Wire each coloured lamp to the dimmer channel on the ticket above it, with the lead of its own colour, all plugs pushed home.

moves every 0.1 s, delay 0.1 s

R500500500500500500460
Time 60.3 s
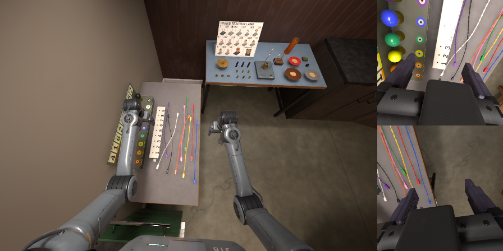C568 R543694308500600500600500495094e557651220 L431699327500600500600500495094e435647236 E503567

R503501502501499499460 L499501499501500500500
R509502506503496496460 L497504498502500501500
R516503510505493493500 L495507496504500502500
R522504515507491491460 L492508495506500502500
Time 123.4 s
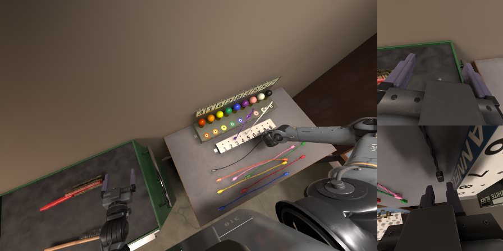C569 R637718318552578535444500583026e637592278 L422661256473540587596518522094e472628125 E475568

hold
hold
R501508501
R501515502
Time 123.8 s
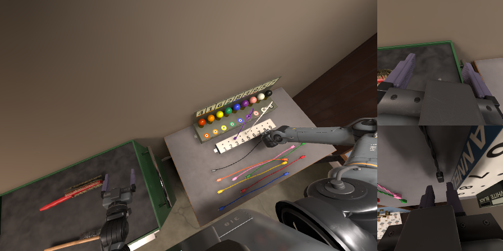C569 R638718318552578536443500582026e637593278 L422661256473540587596518522094e472628125 E475568

R500515500
R500511500501501501500
R500506500
R500502500500500500500
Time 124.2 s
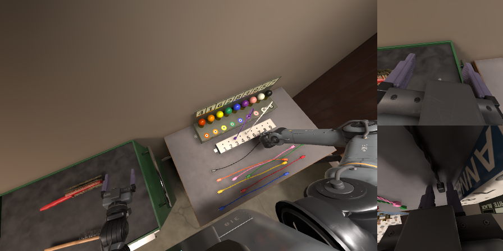C569 R638724318552578536444499583026e634597278 L422661256473540587596518522094e472628125 E475568

hold
hold
R500500500500500500474
hold
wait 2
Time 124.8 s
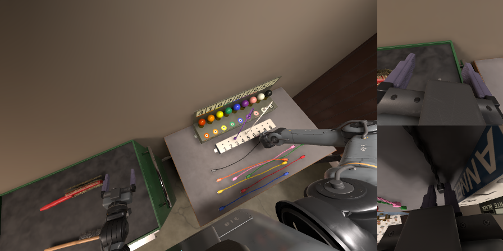C569 R638724318552578536444500583013e634598278 L422661256473540587596518522094e472628125 E475568

hold
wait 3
R501491500498503502500
R503481500496506505500
R507473502495510508500
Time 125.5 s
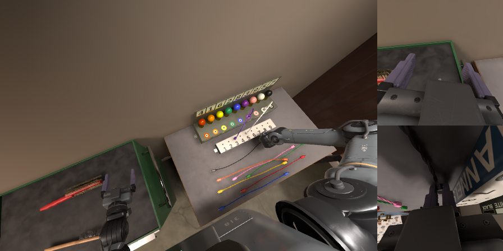C569 R638723318552579534445500584013e635596278 L422661256473540587596518522094e472628125 E475568

R509468503495513510500
R510466504494514511500
R512467505495513511500
R514469506496513511500
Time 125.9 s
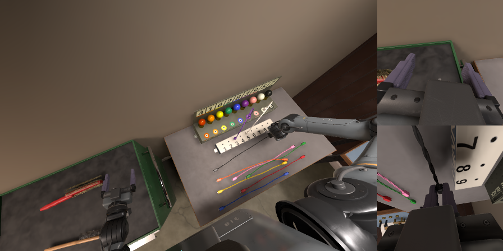C569 R641709319544588519461500592013e640583277 L422661256473540587596518522094e472628125 E475568

R514472507496514512500
R514474509496514513500
R513475510497514513500
R513477511499513512500
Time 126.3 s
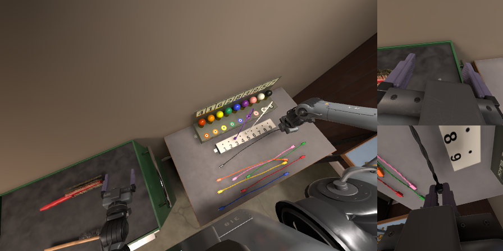C569 R647697322530595506481500598013e643572275 L422661256473540587596518522094e472628125 E475568

R512479512499513512500
R512481513499514512500
R510483516501514512500
R508487517501513512500
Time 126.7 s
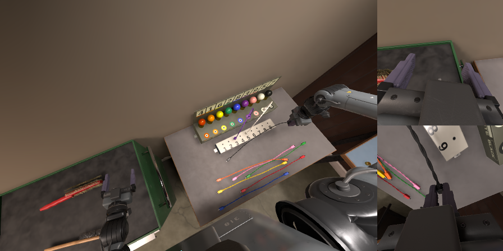C569 R653687328512599499503500600013e643567274 L422661256473540587596518522094e472628125 E475568

R507490518502513512500
R504493519503513512500
R503495519503513512500
R500499520503513512500
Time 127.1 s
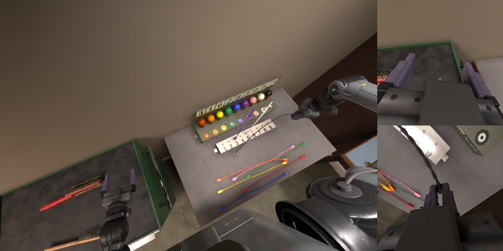C569 R656682336493600502523500597013e643569275 L422661256473540587596518522094e472628125 E475568

R498502521504514512500
R496504521505514511500
R496506520506513511500
R495508519507513511500
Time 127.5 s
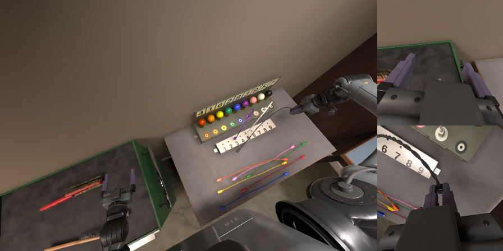C569 R655682345477597511543500590013e640577278 L422661256473540587596518522094e472628125 E475568

R494509518507514510500
R493511518507514510500
R492512518508513510500
R492512517509513509500
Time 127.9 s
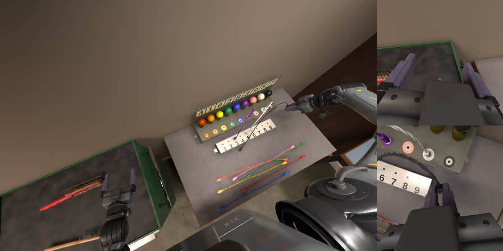C569 R652687353465590527561500579013e639581278 L422661256473540587596518522094e472628125 E475568

R493513516509514508500
R492513516509514508500
R492513515510514508500
R493513514511514507500
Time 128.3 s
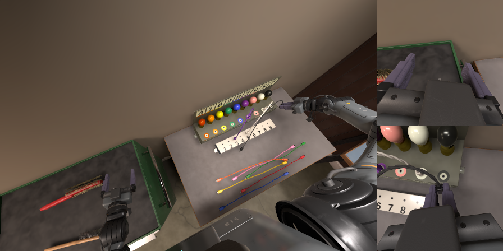C569 R649692360461580545576500565013e640588275 L422661256473540587596518522094e472628125 E475568

R493513512510513506500
R494512510509511505500
R496510509508510504500
R498507506506507503500
